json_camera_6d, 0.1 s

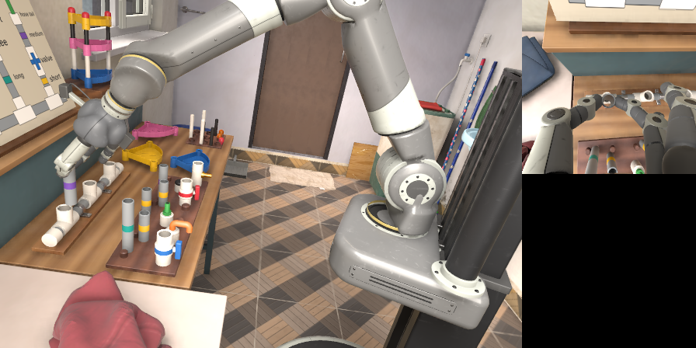R -405 -19 790, -68 62 39, 12 -43 90, 17, tips 0 -22 175, 30 95 176, 0 18 176, -30 95 176. Base. Camera 544, 15 -90 -42
{"arm": {"position": [-0.405, -0.019, 0.790], "rotation": [-0.718, -0.661, -0.217, 0.124, -0.429, 0.895], "gripper": 0.017, "thumb": [0.000, -0.022, 0.175], "index": [0.030, 0.095, 0.176], "middle": [0.000, 0.018, 0.176], "ring": [-0.030, 0.095, 0.176]}, "base": [0.000, 0.000, 0.000]}

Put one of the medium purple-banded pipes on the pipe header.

{"arm": {"position": [-0.421, -0.015, 0.795], "rotation": [-0.715, -0.665, -0.215, 0.123, -0.423, 0.898], "gripper": 0.002, "thumb": [0.000, 0.003, 0.163], "index": [0.030, 0.095, 0.176], "middle": [0.000, -0.019, 0.156], "ring": [-0.030, 0.095, 0.176]}, "base": [0.000, 0.000, 0.000]}
